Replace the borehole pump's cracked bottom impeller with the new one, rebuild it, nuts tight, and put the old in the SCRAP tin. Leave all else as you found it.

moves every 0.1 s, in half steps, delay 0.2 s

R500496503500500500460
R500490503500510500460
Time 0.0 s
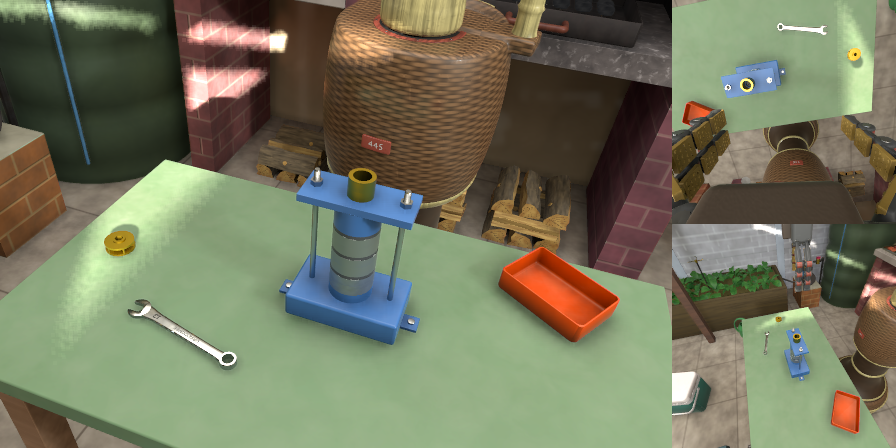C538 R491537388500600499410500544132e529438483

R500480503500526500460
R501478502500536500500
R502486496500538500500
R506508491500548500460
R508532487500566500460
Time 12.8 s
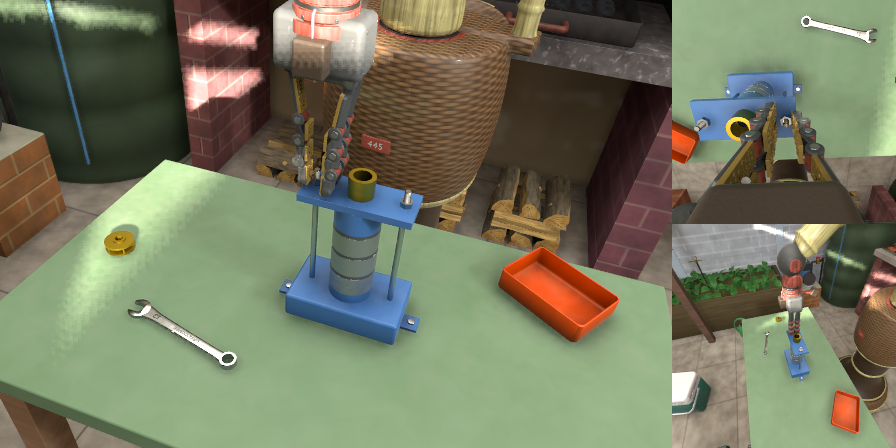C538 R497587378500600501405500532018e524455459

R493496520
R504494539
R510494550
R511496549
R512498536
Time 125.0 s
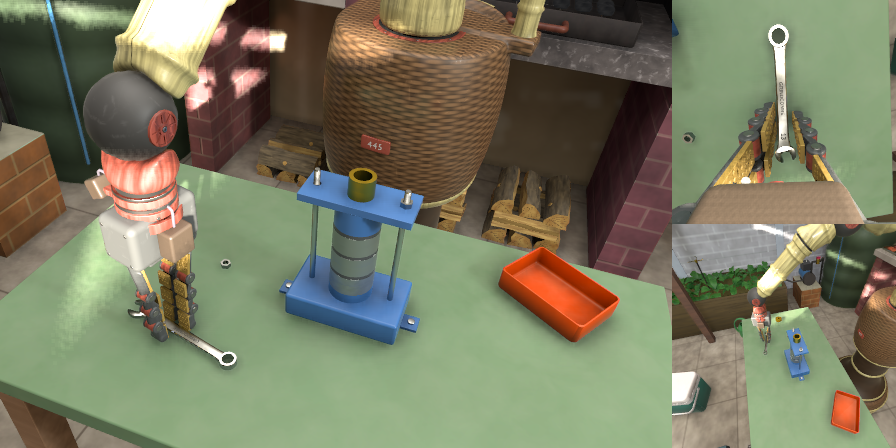C538 R453634362499600500447499415021e495498434

hold
R502496503
hold
R501496502500500500479
hold
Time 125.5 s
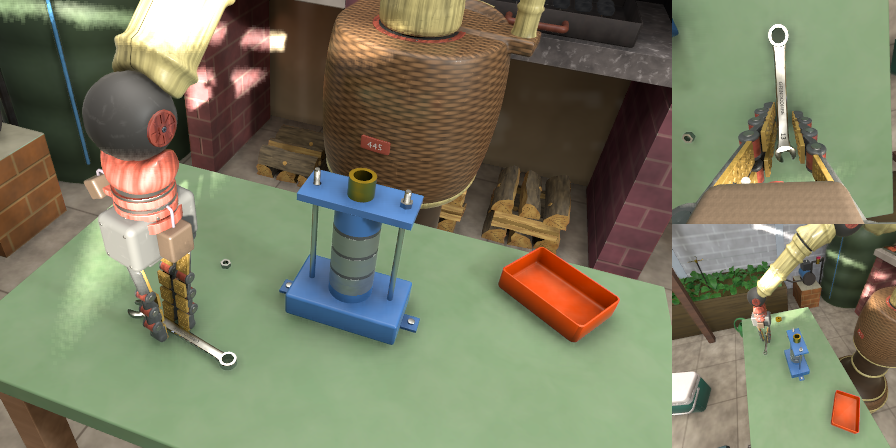C538 R453634362500600500447499415021e495498434

hold
hold
hold
hold
hold
hold
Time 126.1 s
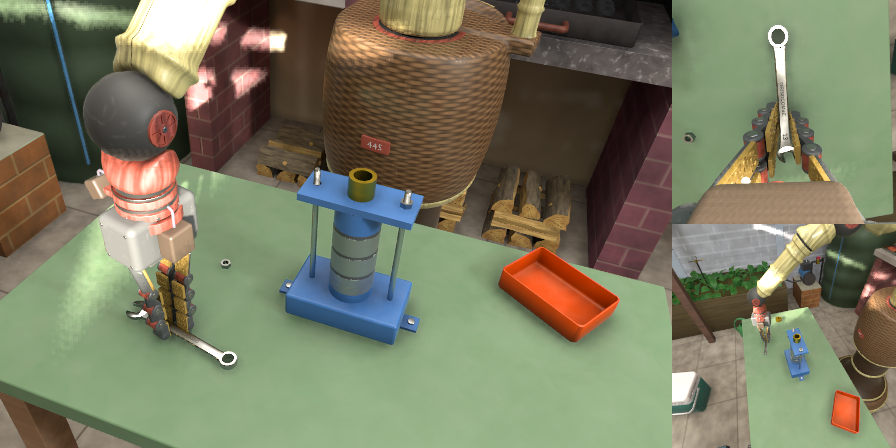C538 R453634362500600500447500415014e495498434

hold
hold
R501480502
R504460499500502500500
R518438484500506500500
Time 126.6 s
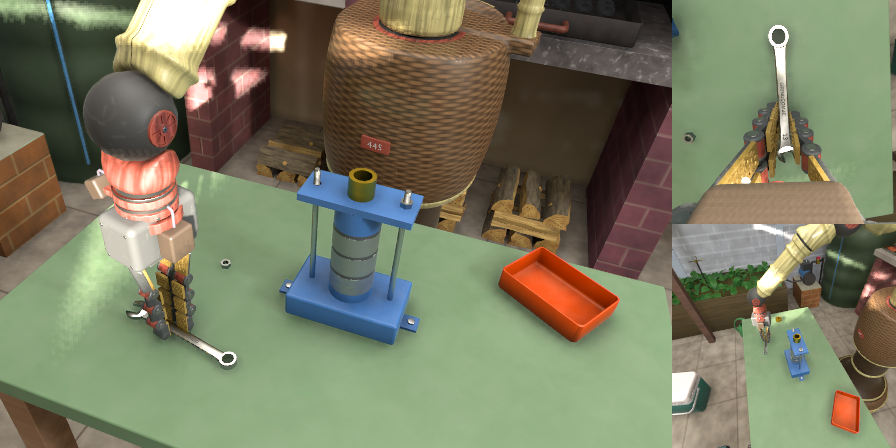C538 R453634362500600500447500415013e495498434

R537426470500512500500
R555424460502514499500
R565426457502514499500
R574430458500514500500
R577430463499514498500
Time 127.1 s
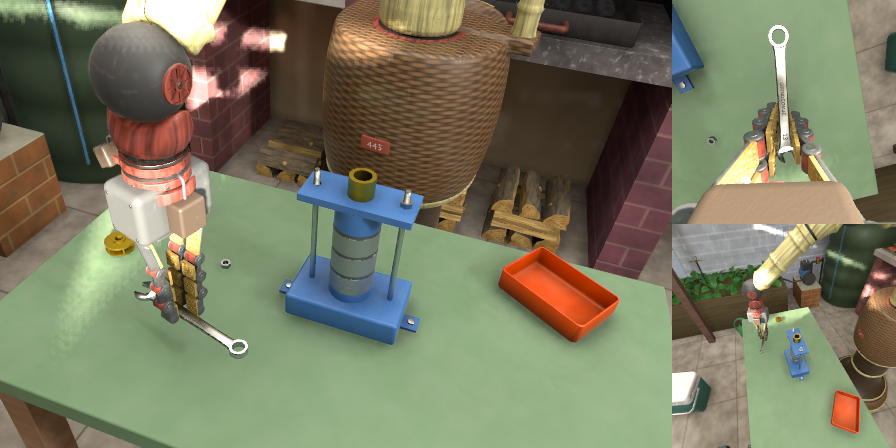C538 R460619356499600500441499419013e501490435

R581432468499514498500
R583432474499514498500
R586434482500516500500
R587436490502516499500
R589438496502514499500
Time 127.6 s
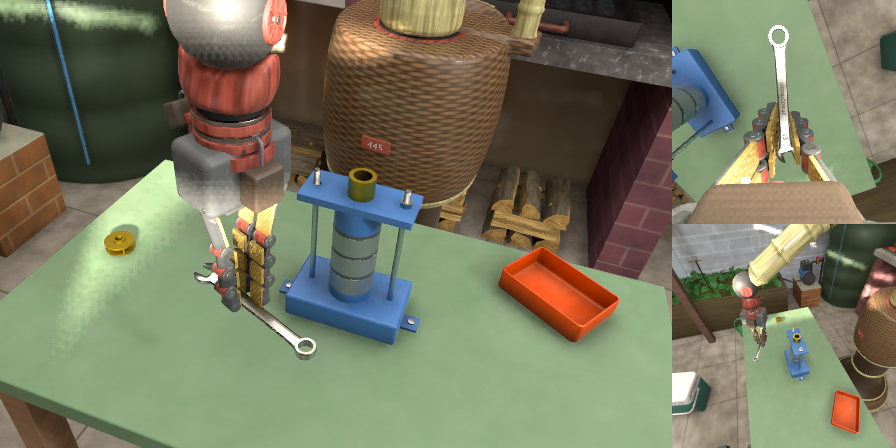C538 R482601345499600499431499428013e513481434

R591440502500514497500
R593444511499514498500
R593446518500514500500
R593450528502514499500
R592456534502514499500
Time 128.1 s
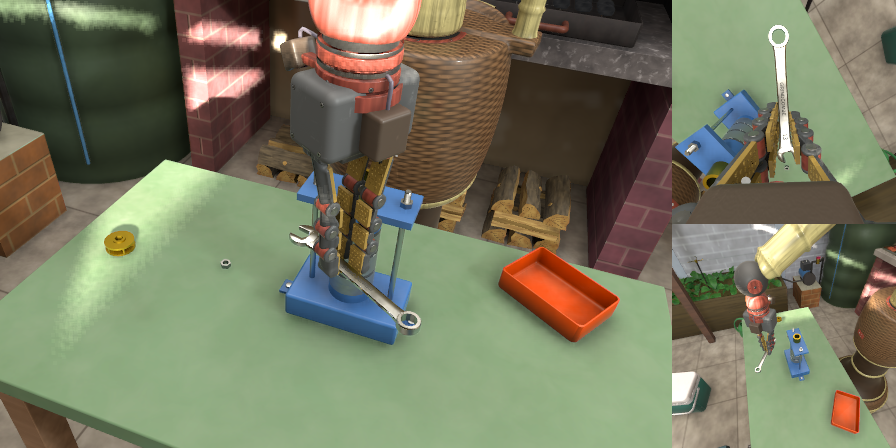C538 R506586344499600499421499438013e527470439

R584468540500514497500
R574484543500512497500
R548508534502510499500
R525528521502506499500
R509540508
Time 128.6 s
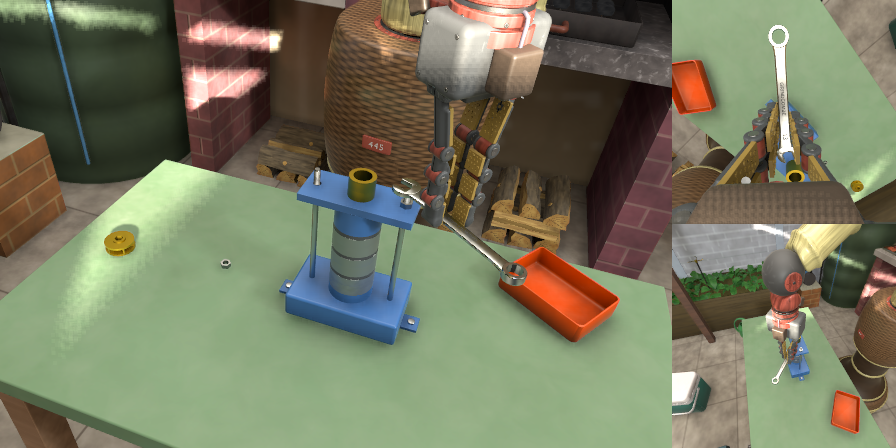C538 R530577353500600499414499449013e538460448

R501538504
R499526506
R499512506
hold
hold
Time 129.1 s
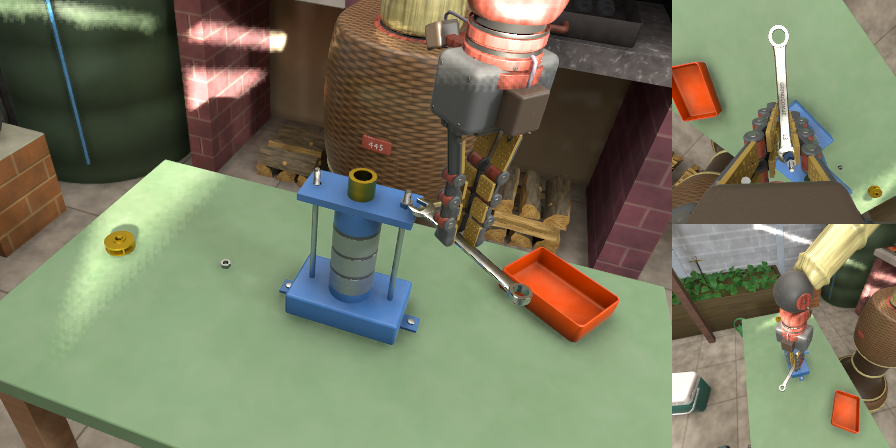C538 R533586355500600501413501451013e539462446

hold
hold
R498496504
R496496508
R494496509
R493496508
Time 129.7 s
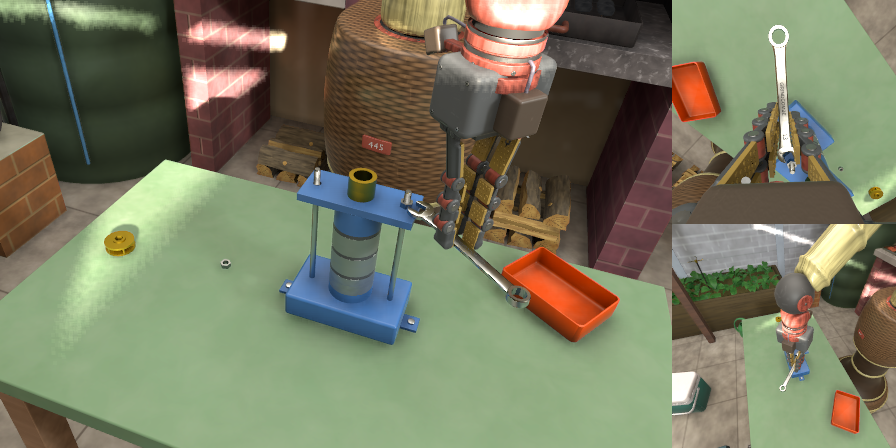C538 R533587356500600500413500451013e539462446

R492496506
R490496507
R492494506
R493494508498500501500
R494496509
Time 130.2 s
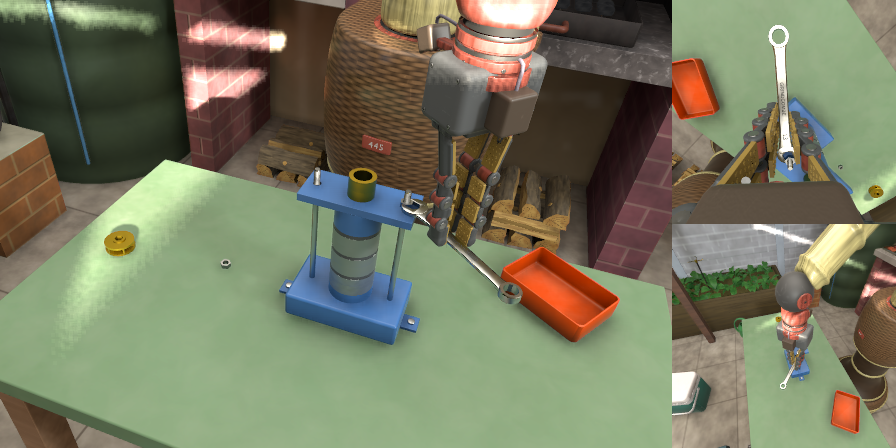C538 R532587357500600500413501451013e538462447

R494496509
R494496509
hold
hold
hold
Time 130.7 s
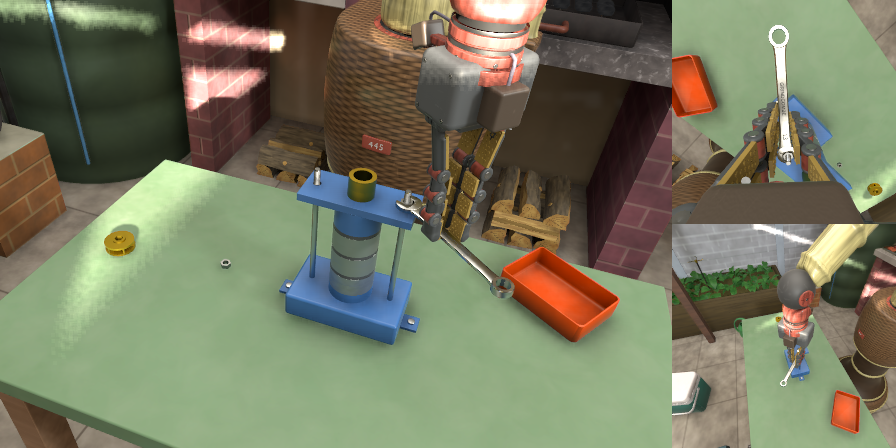C538 R530587358500600500413500451013e538461448

hold
R504496505500494500500
R506496508500488500500
R507496510500486500500
R508496511499486498500
R511496514502482499500
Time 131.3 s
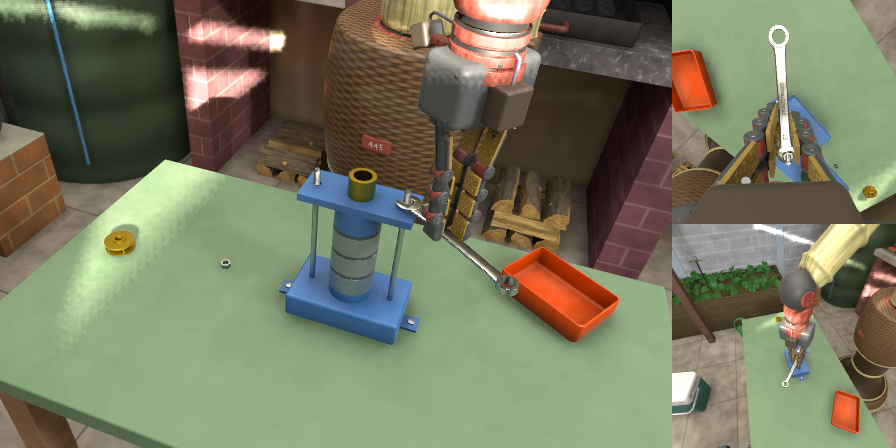C538 R531587359499600500416499446013e538461449

R511496514502480499500
R507496512502490499500
R504496509
R503496508502502499500
hold
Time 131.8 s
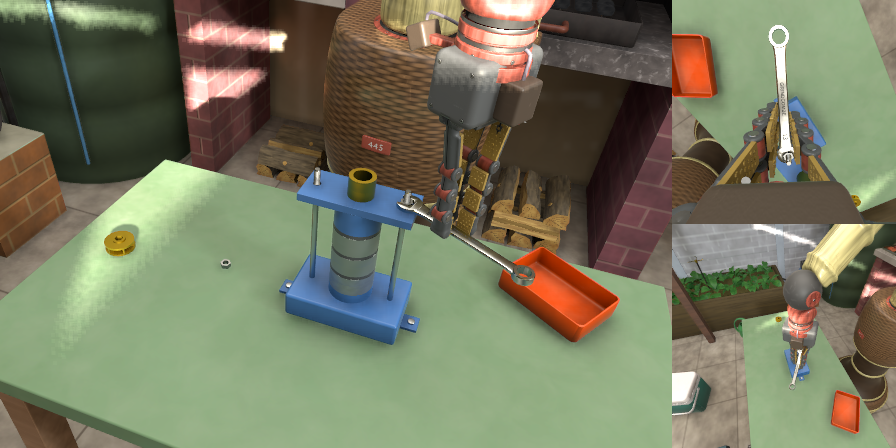C538 R533587360500600499424499435013e539460450

hold
R506496511502488499500
R507496517502470499500
R512496523500454500500
R512496526502448499500
hold
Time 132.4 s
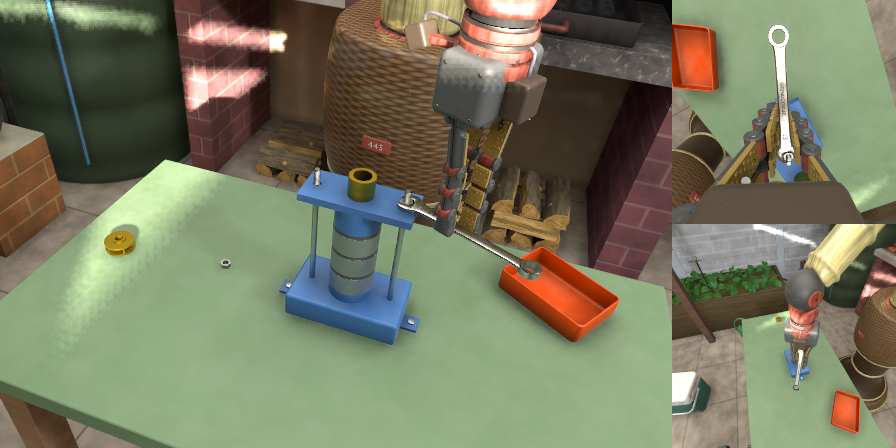C538 R534587361500600499432499427013e540459451

R498496504502498499500
R497498500
R498498501500504500500
hold
hold
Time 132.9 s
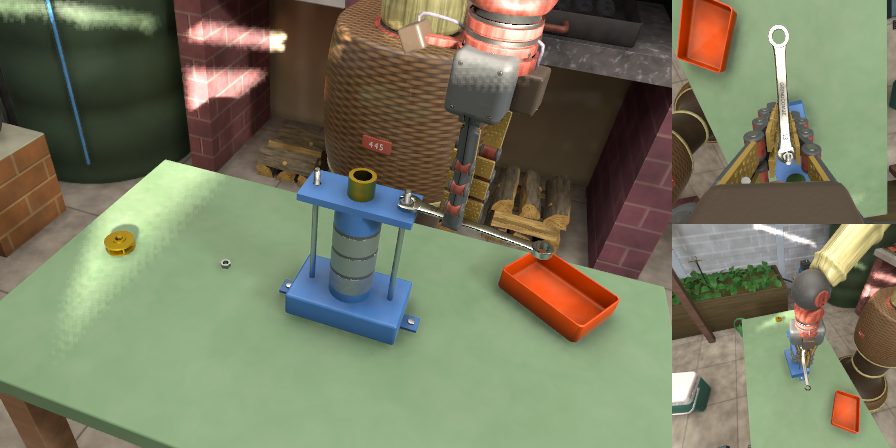C538 R535587364500600500449500414013e540458452

R504494512500482500500
R507494522500462500500
R506494528500450500500
R505494531502446499500
R501496532502446499500
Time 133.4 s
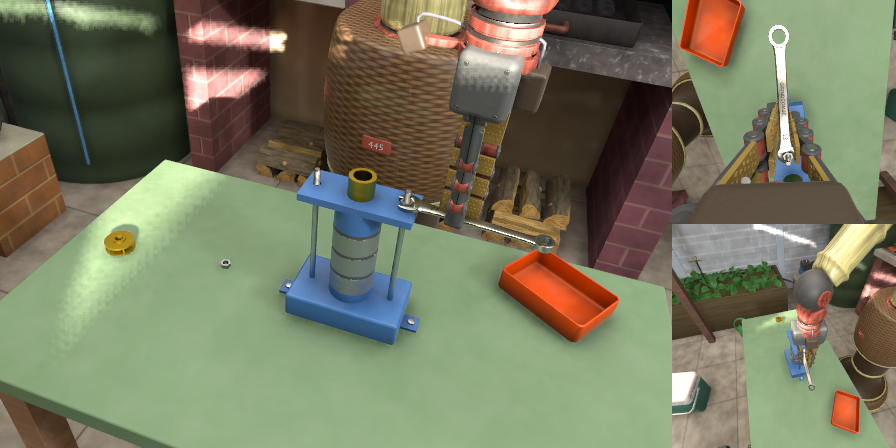C538 R536587365500600500457500410013e540457454

R498496531503446500500
R495496531503446500500
R493496530503444500500
R490496530500444500500
R487496527500450500500
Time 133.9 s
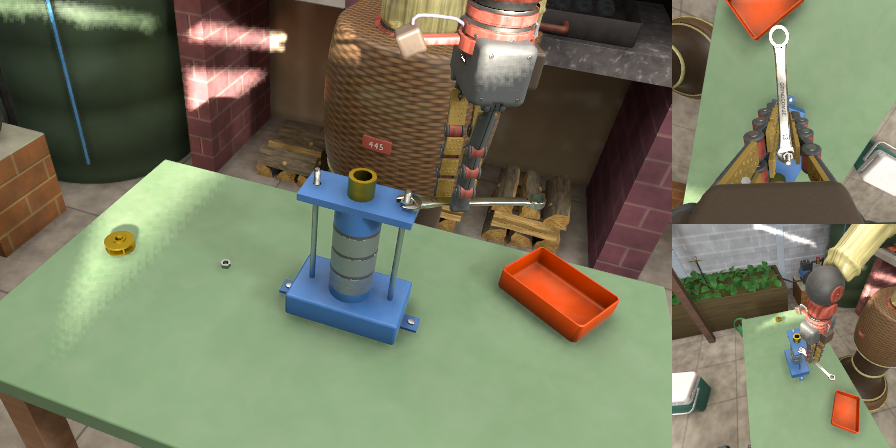C538 R537587373500600499512499401013e541454459

R490496517501470502500
hold
R498496504501500502500
hold
R498496504500500500500
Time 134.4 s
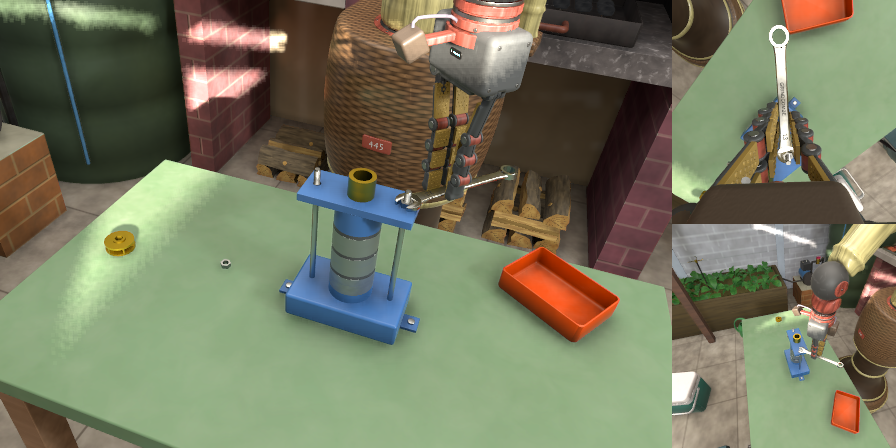C538 R535587378500600500545500411013e540452462

R499496506
R507486512
R515476521
R518460521
R510452510500504500500
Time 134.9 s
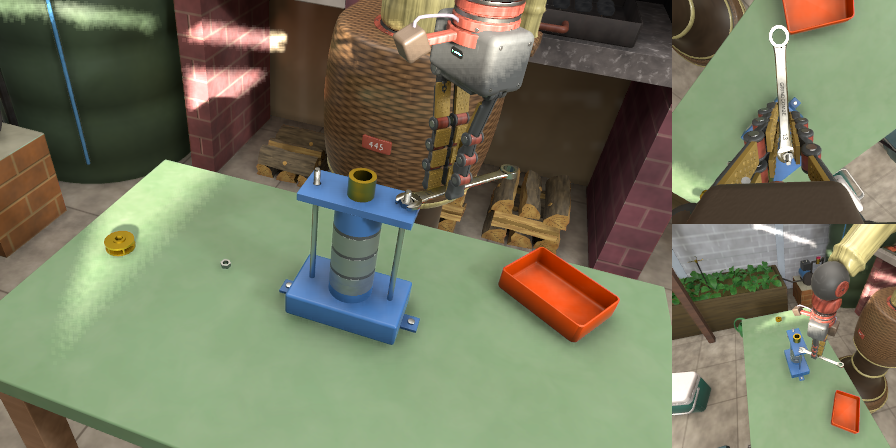C538 R536586378500600500546500411013e540452463

R493458480502510499500
R476474451502516499500
R458494426500522500500
R445508416500524500500
R435518419498526501500
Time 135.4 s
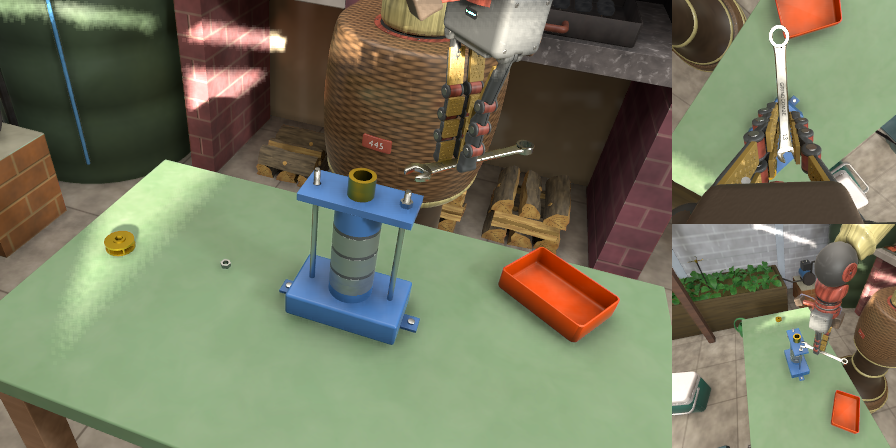C538 R536577376500600500539500408013e540450464

R431524427498528501500
R424530437496528501500
R420536445496528501500
R414542454498528501500
R411544464498528501500
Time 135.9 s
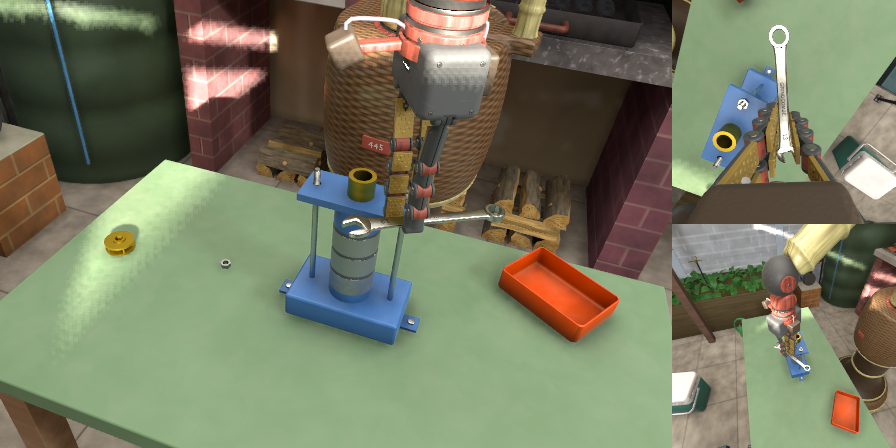C538 R519583354500600501516501401013e532463446

R406548477498526501500
R404548488497526502500
R404548501497528502500
R407548512498528501500
R407550522498528501500
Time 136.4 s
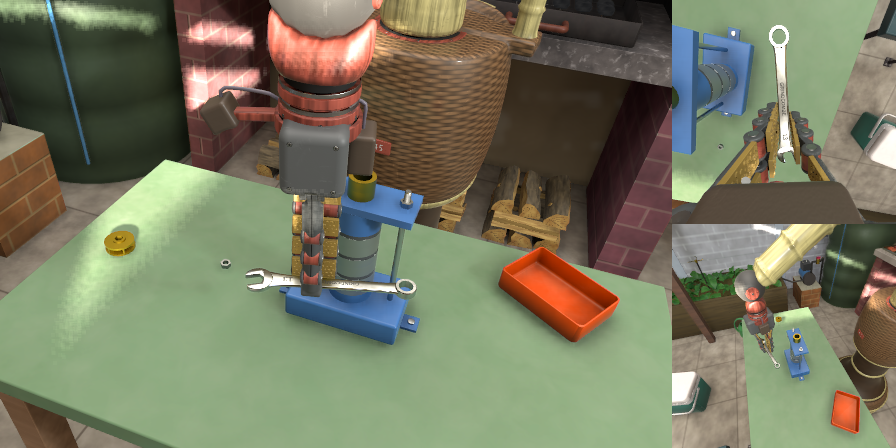C538 R497595345501600501493501400013e520477435

R408552530498528501500
R412552540500528503500
R416550545500526503500
R422552550498526501500
R431556551498526501500
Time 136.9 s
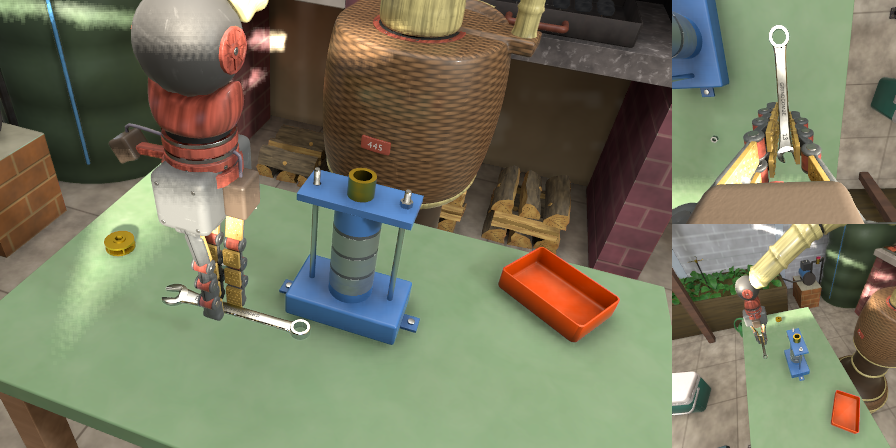C538 R470611351501600500465500406013e506486434

R448556544500522500500
R467552532501518502500
R483544517
R498534507
R501524502
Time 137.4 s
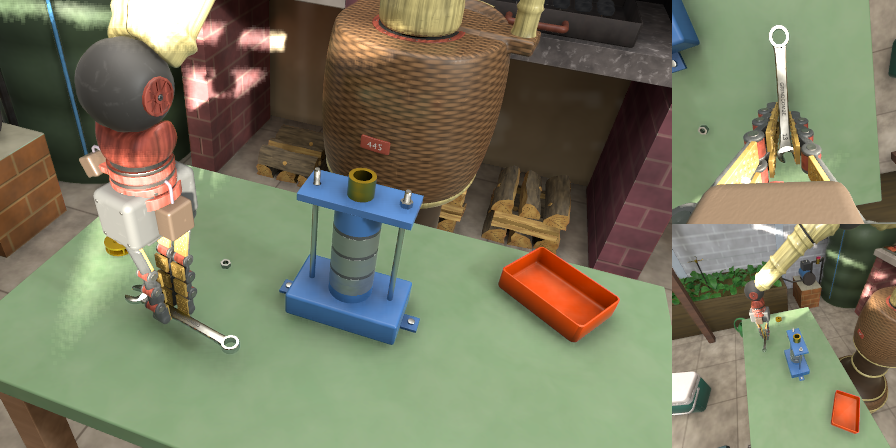C538 R455625361501600500447500415013e496494436

R501514502500500500510
R501504502499500498509
hold
hold
hold
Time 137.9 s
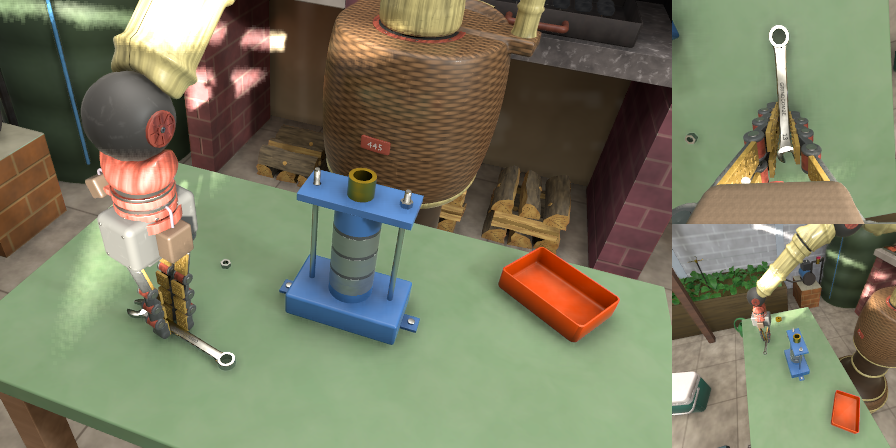C538 R453634362500600500445500417013e495498434

hold
hold
hold
hold
hold
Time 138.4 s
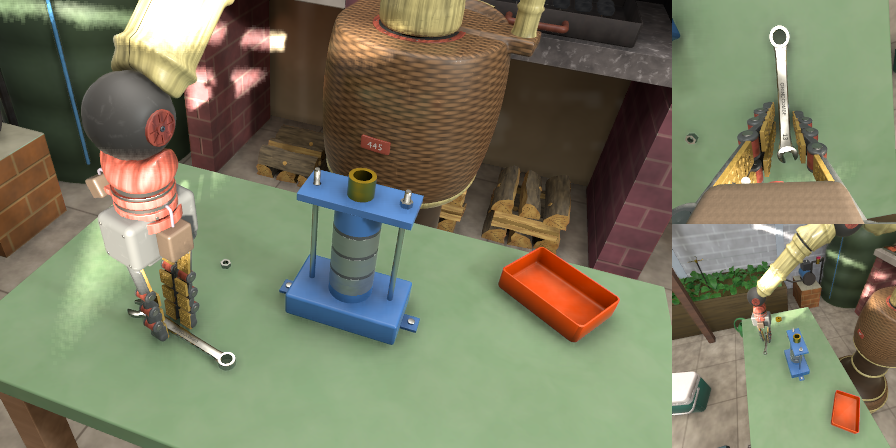C538 R453634362500600500445500417022e495498434

hold
R501498502
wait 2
R501478502500502500500
R503456500500510500500
R516434491498540501500
R533426481500570500500
R550426473501588502500
R560432470503594500500
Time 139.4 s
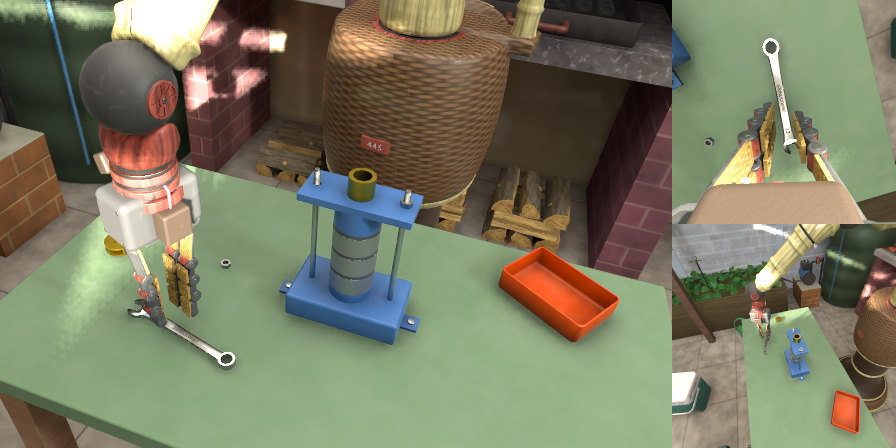C538 R456624361500600499429500429022e497493436

R567434470500596500500
R568434475500596500500
R570434483500596500500
R573436491500596500500
R575438494499598498500
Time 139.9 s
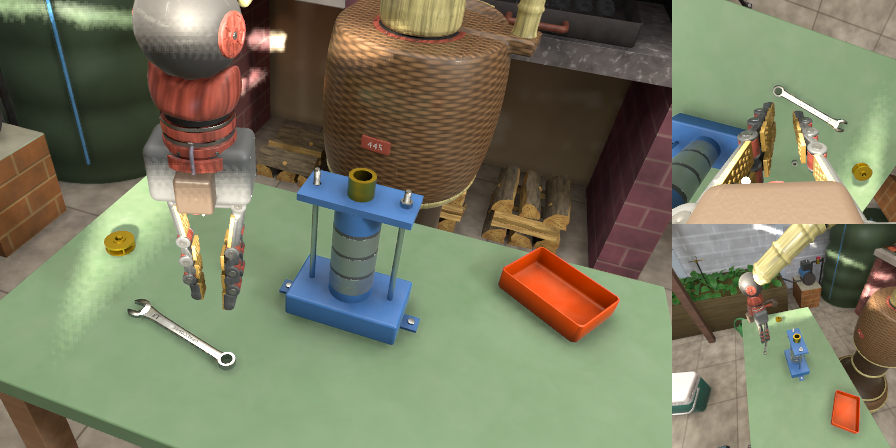C538 R473607353499600500400499508023e507482436

R576438501500598497500
R576440509502596499500
R576442516500596500500
R578444525500596500500
R575446531500598500500
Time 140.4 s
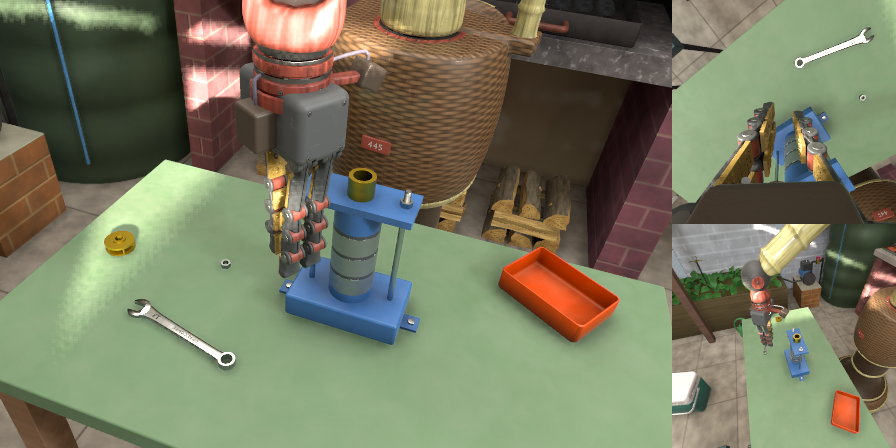C538 R493591352499600500444500583023e519471441

R574450540502598499500
R572456547500596497500
R568464555499592498500
R562474557500588500500
R546494548502574499500
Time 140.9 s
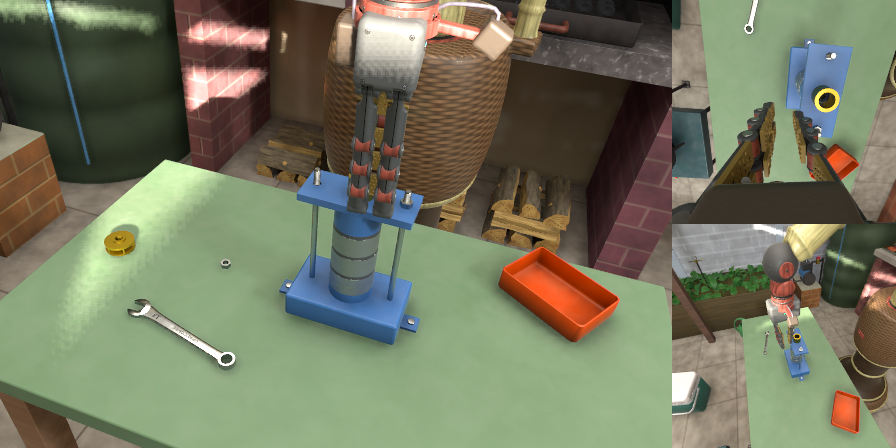C538 R514579361499600499529501596023e530458452

R529510536502554499500
R514516519502532499500
R505510506502514499500
hold
R498498504499502498500
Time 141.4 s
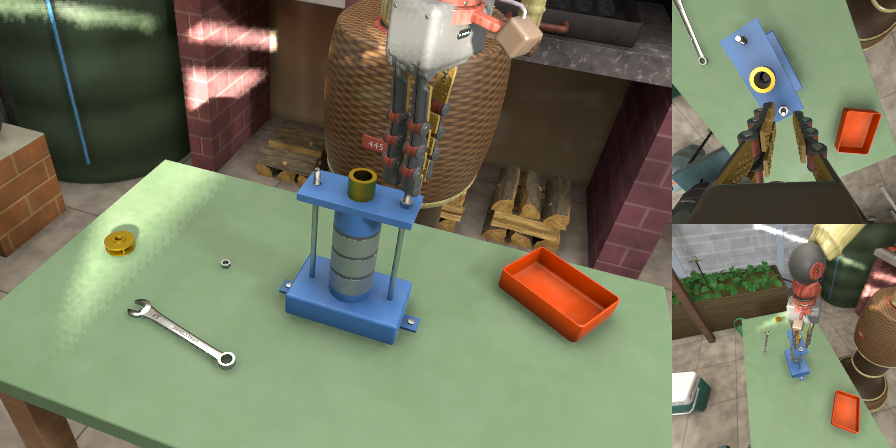C538 R523579370499600500572500569022e535453460

hold
R499496506500500500500
R500498503
R498514501
R497530502
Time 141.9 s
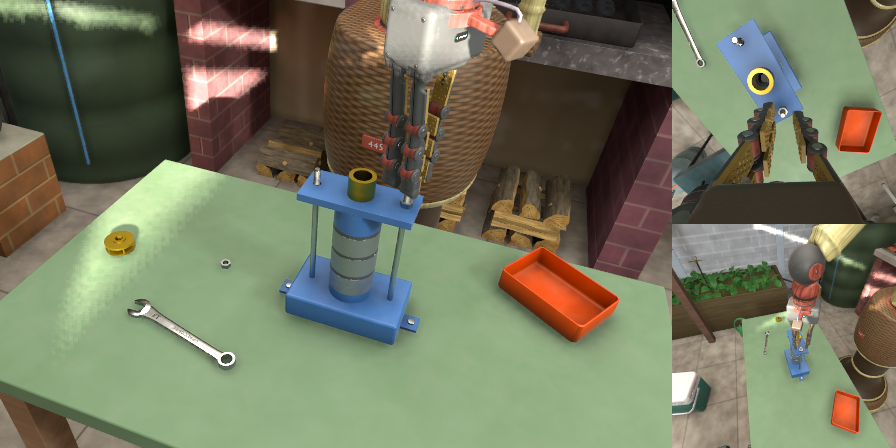C538 R523580371500600500573500568022e535453459

R497534502500502500500
R500524503500502500477
R501510504
hold
R498496504
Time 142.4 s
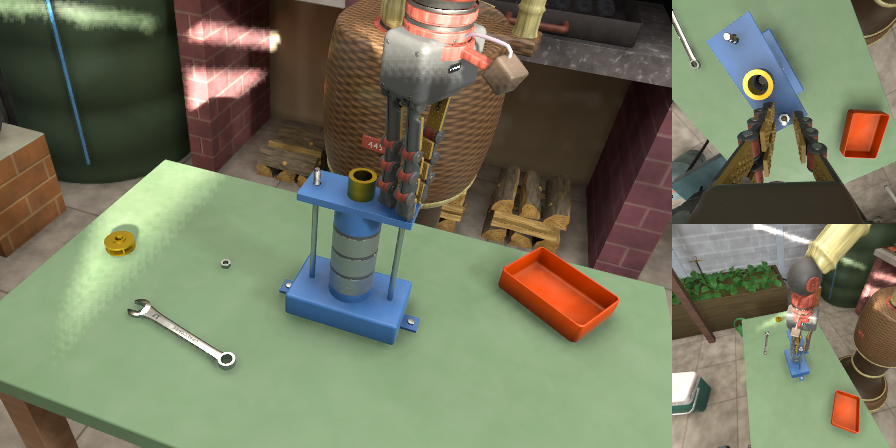C538 R523587370500600501574500568023e535456456

hold
hold
hold
hold
hold
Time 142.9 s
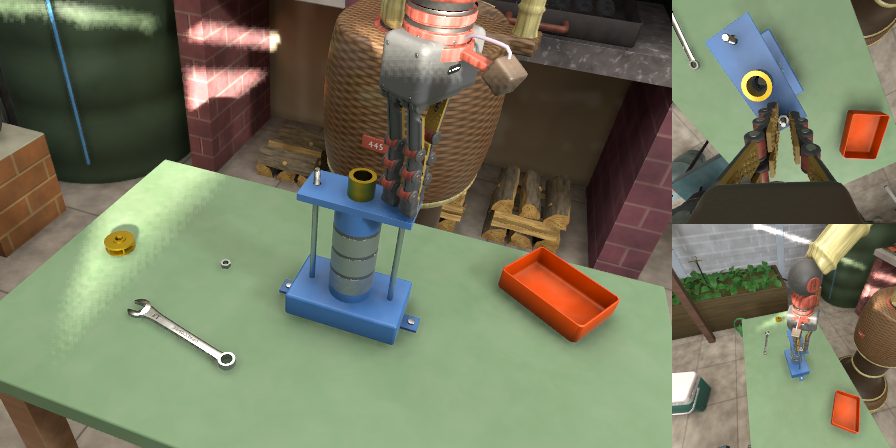C538 R523587371500600501574500568012e535456456

hold
R498496501497498500500
R498496501497488500500
R498496501498474501500
R498496501500456500500
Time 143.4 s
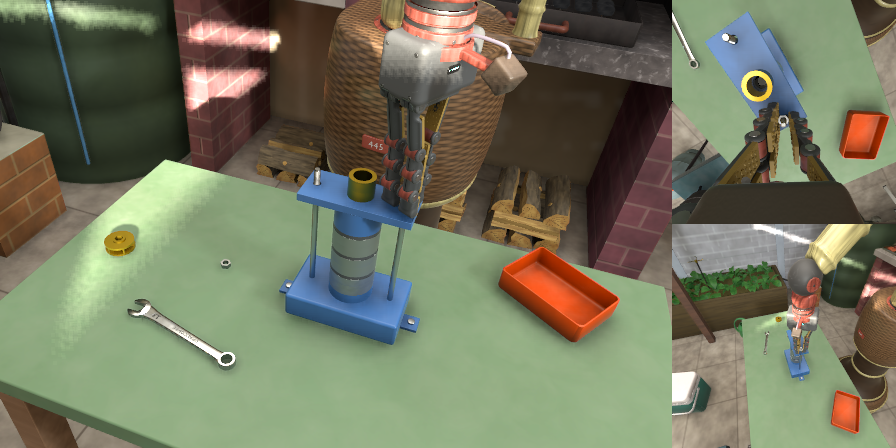C538 R523587371500600500573500569012e535456456

R498496501500438500500
R498496501499416498500
R500496500499396498500
R501496502499384498500
R501496502499382498500
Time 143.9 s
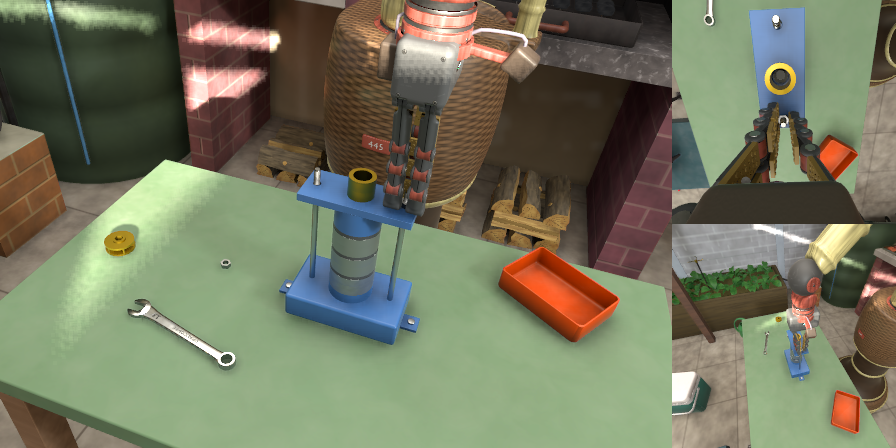C538 R523587371500600500525500597012e535456456

R501496502499382498500
R501496502499382498500
R501496502499382498500
R501496504499392498500
R501496504500432497500
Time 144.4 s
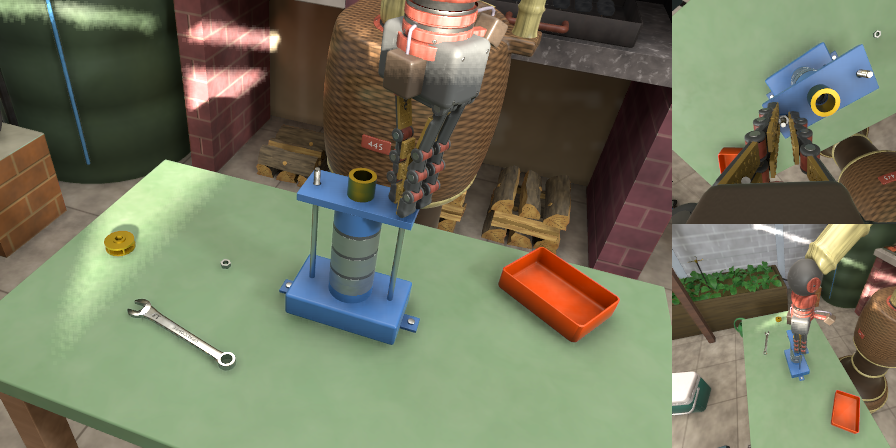C538 R522587370499600500426499568012e535456456

R501496504500474497500
hold
R501496504500498500500
hold
hold
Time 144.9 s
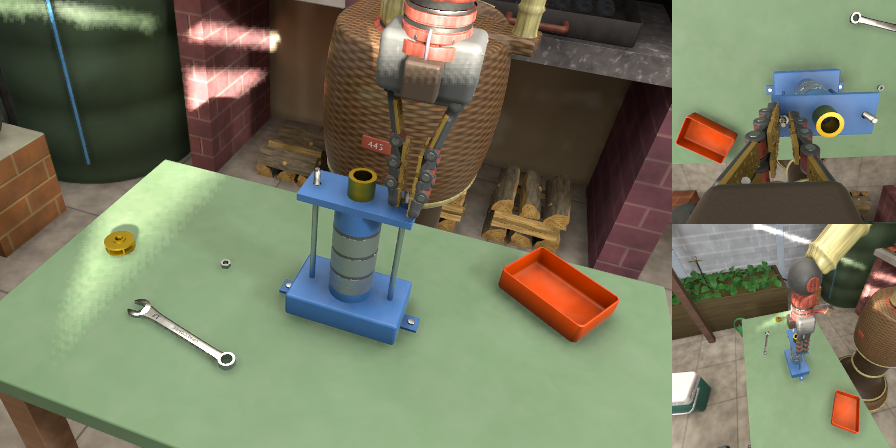C538 R522587370500600500405500533012e535456456

R501496504499500498510
R501496504499500498506
hold
hold
hold
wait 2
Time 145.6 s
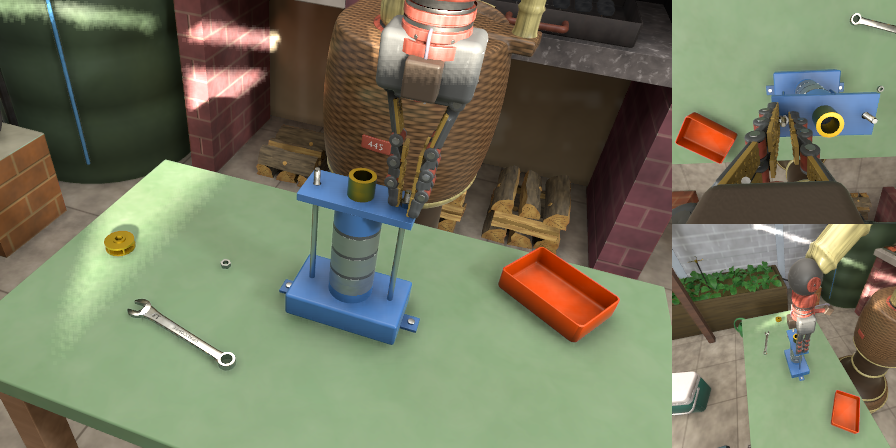C538 R522587370500600499405500532012e535456457

hold
R498496501
R501496492
R501496482
R492496479
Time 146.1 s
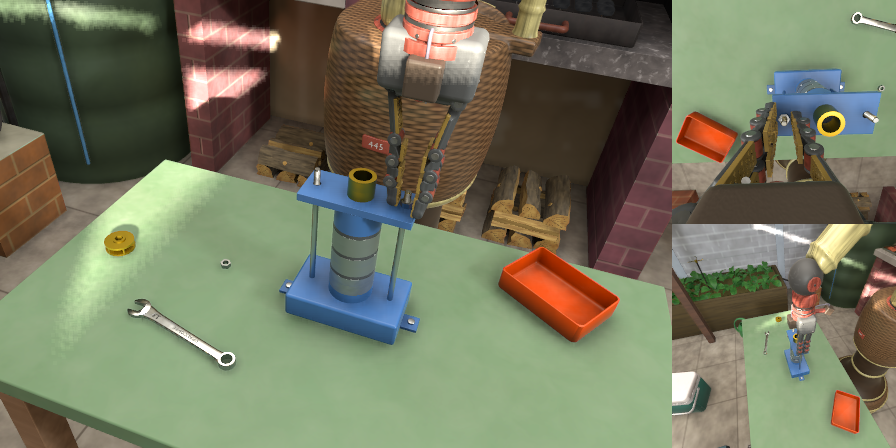C538 R523587370500600500405500532018e535456456

R483496480500500500500
R486498501
R497496522
R506494542
R512496553
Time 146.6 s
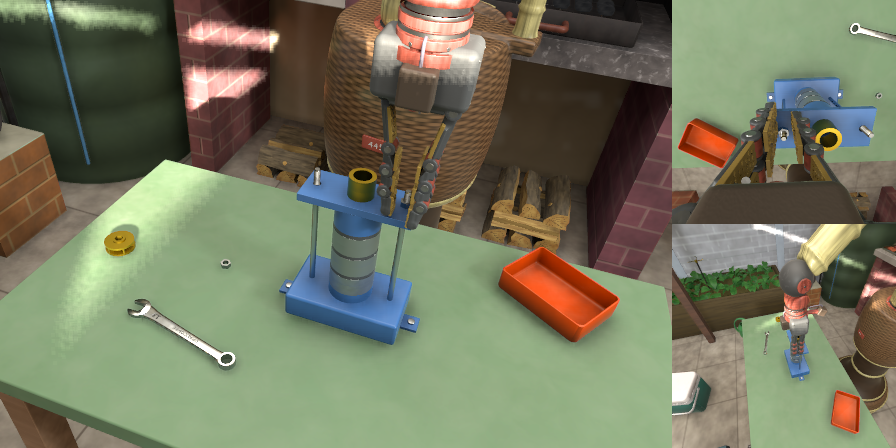C538 R521587366500600500405500532018e534458453

R512496546
R512498533
R509498506
R506498481
R498498464
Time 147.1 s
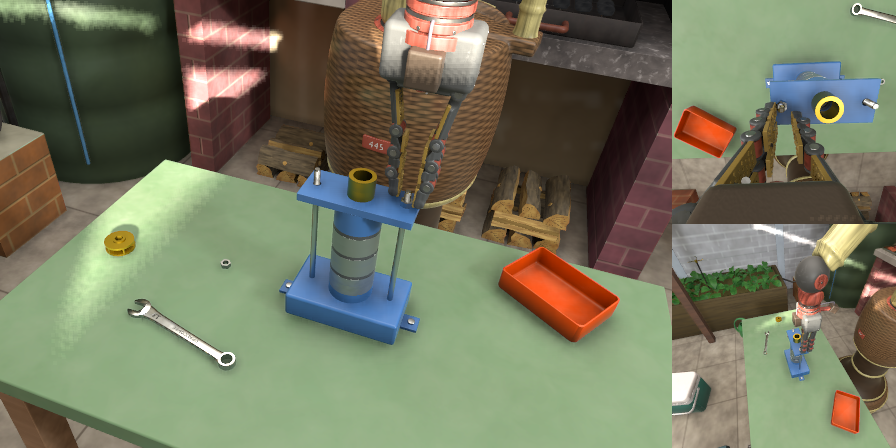C538 R524586375500600499405500532018e535454460

R489498461
R482498461
R481498474
R487496502
R496494525
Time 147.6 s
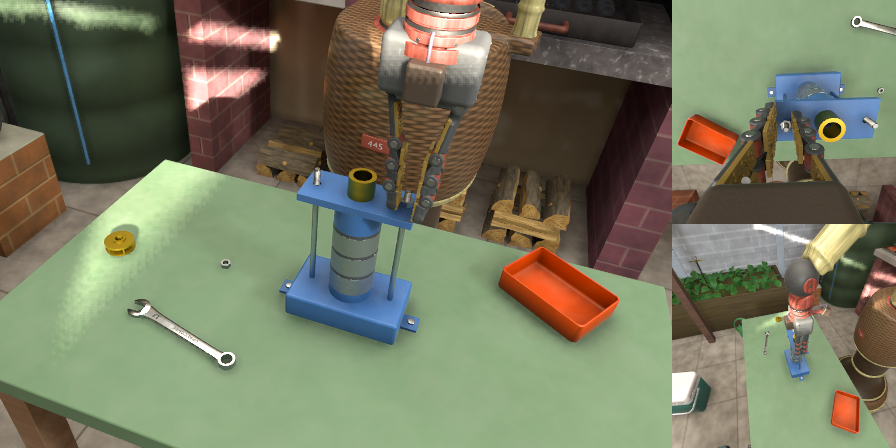C538 R522587367500600501405500532018e534458454

R505492541
R511494552
R512496546
R511498532
R509498506
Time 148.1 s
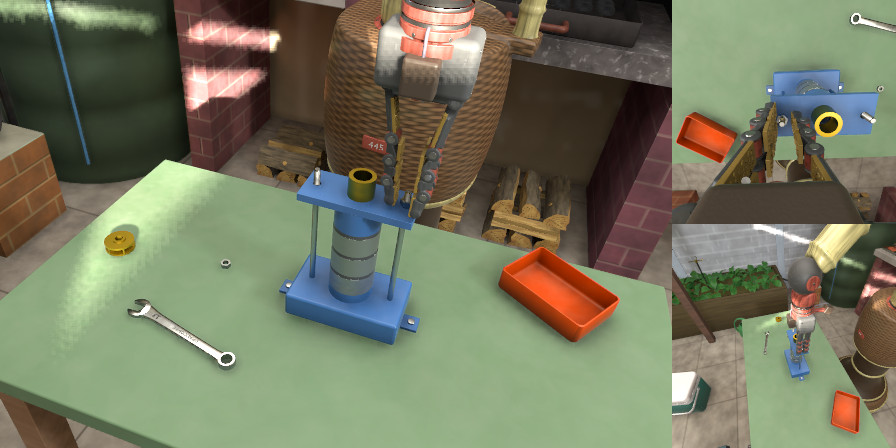C538 R522587372500600499405500532018e535455458

R507498482
R498498464
R489498461
R482498461
R479498475
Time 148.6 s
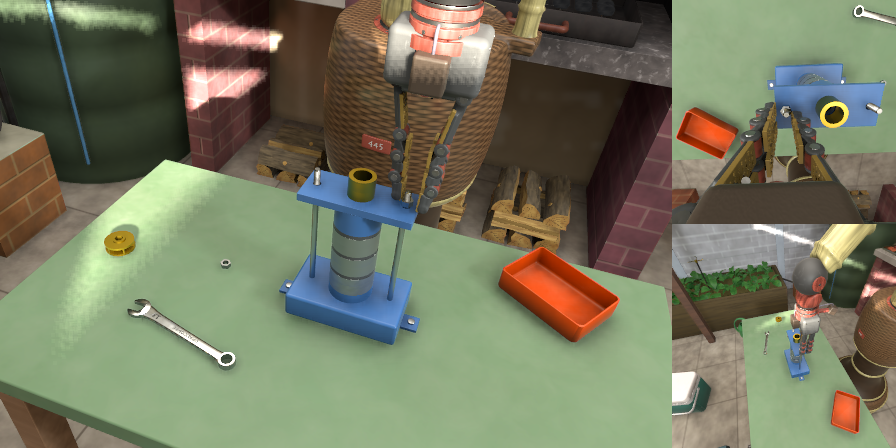C538 R524587373500600500405500532019e535456457

R487496499
R497494522
R506494542
R511496552
R512496546
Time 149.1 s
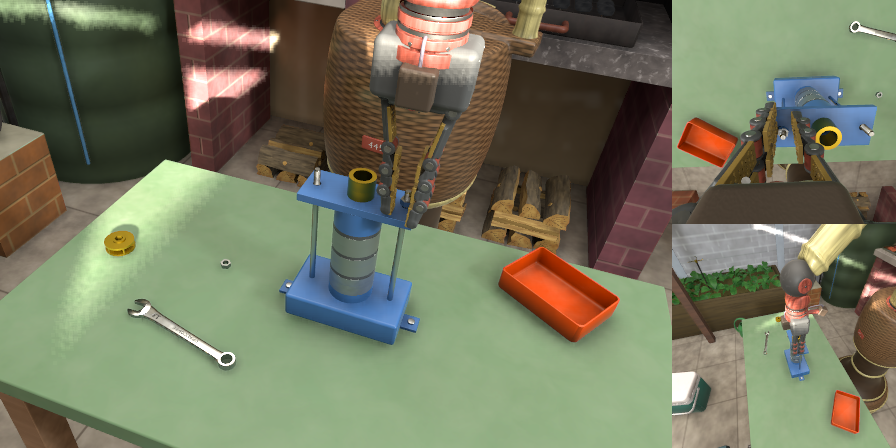C538 R521587367500600500405500532018e534457454

R511496532
R509498506
R507498482
R498498464
R489496458
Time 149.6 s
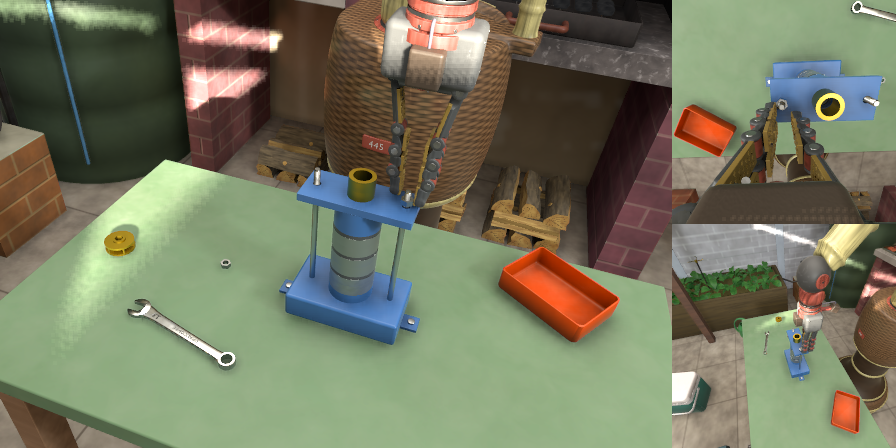C538 R524587375500600499405500532018e535454460

R482498461
R479498475
R487496499
R497494522
R506494542
